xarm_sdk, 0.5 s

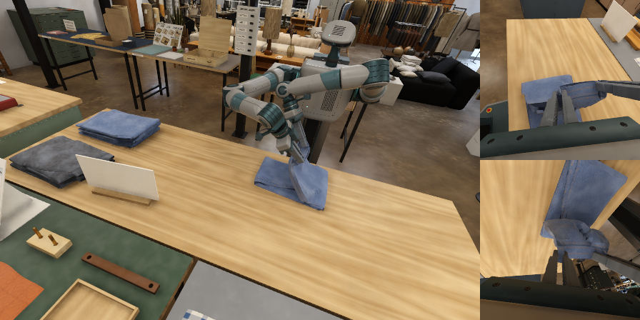R 643 -46 1056, -31 56 -77, -95 -16 26, 11. L 520 -41 1054, 29 55 -79, 96 -19 22, 11. Base. Camera 1464 -88 1617, -77 -20 -61, -31 95 8
right.set_servo_cartesian([642.9, -46.0, 1056.5, 161.1, 35.3, -91.9])
right.set_gripper_position(72)
left.set_servo_cartesian([519.6, -40.8, 1054.0, 164.6, -35.4, 87.5])
left.set_gripper_position(71)
base.move(0.0, 0.0, 0.0)

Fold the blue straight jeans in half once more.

right.set_servo_cartesian([643.2, -28.6, 1057.1, 161.2, 35.2, -91.9])
right.set_gripper_position(53)
left.set_servo_cartesian([519.8, -22.7, 1055.0, 164.6, -35.4, 87.6])
left.set_gripper_position(53)
base.move(-0.7, -14.7, 0.0)
